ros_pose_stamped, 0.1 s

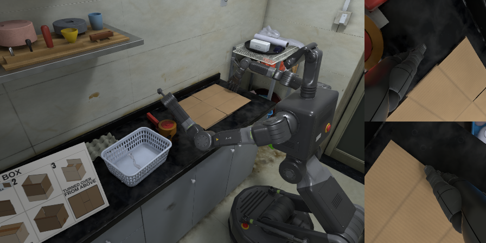R 682 -272 74, 21 74 -64, 23 -67 -70, 29, tips 56 104 75, 26 141 100, 4 154 102, -18 146 96, -40 121 88. L 673 189 103, 9 -96 -27, -30 -29 91, 27, tips 55 -104 75, 26 -140 101, 5 -151 104, -18 -145 98, -40 -121 88. Base. Camera -244 1065 934, 58 -56 -60, -68 -73 2
right_pose: {position: {x: 0.6822, y: -0.2721, z: 0.0745}, orientation: {x: -0.904, y: -0.063, z: -0.143, w: 0.398}}
right_gripper: {position: 0.0287}
right_thumb: {thumb_x: 0.0560, thumb_y: 0.1035, thumb_z: 0.0747}
right_index: {index_x: 0.0262, index_y: 0.1408, index_z: 0.1004}
right_middle: {middle_x: 0.0042, middle_y: 0.1537, middle_z: 0.1016}
right_ring: {ring_x: -0.0179, ring_y: 0.1456, ring_z: 0.0962}
right_little: {little_x: -0.0397, little_y: 0.1206, little_z: 0.0881}
left_pose: {position: {x: 0.6729, y: 0.1885, z: 0.1027}, orientation: {x: 0.792, y: -0.095, z: 0.127, w: 0.589}}
left_gripper: {position: 0.0270}
left_thumb: {thumb_x: 0.0555, thumb_y: -0.1039, thumb_z: 0.0746}
left_index: {index_x: 0.0263, index_y: -0.1405, index_z: 0.1007}
left_middle: {middle_x: 0.0050, middle_y: -0.1513, middle_z: 0.1042}
left_ring: {ring_x: -0.0176, ring_y: -0.1449, ring_z: 0.0977}
left_little: {little_x: -0.0397, little_y: -0.1206, little_z: 0.0881}
base: {forward: 0.0000, left: 0.0000, turn_left: 0.000}

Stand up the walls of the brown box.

right_pose: {position: {x: 0.6795, y: -0.2631, z: 0.0829}, orientation: {x: -0.872, y: -0.073, z: -0.138, w: 0.464}}
right_gripper: {position: 0.0284}
right_thumb: {thumb_x: 0.0561, thumb_y: 0.1029, thumb_z: 0.0752}
right_index: {index_x: 0.0272, index_y: 0.1432, index_z: 0.0972}
right_middle: {middle_x: 0.0040, middle_y: 0.1532, middle_z: 0.1022}
right_ring: {ring_x: -0.0178, ring_y: 0.1444, ring_z: 0.0976}
right_little: {little_x: -0.0402, little_y: 0.1227, little_z: 0.0852}
left_pose: {position: {x: 0.6727, y: 0.1872, z: 0.1013}, orientation: {x: 0.789, y: -0.094, z: 0.125, w: 0.594}}
left_gripper: {position: 0.0285}
left_thumb: {thumb_x: 0.0555, thumb_y: -0.1038, thumb_z: 0.0745}
left_index: {index_x: 0.0272, index_y: -0.1437, index_z: 0.0966}
left_middle: {middle_x: 0.0030, middle_y: -0.1553, middle_z: 0.0992}
left_ring: {ring_x: -0.0174, ring_y: -0.1445, ring_z: 0.0982}
left_little: {little_x: -0.0402, little_y: -0.1227, little_z: 0.0852}
base: {forward: 0.0000, left: -0.0001, turn_left: 0.000}
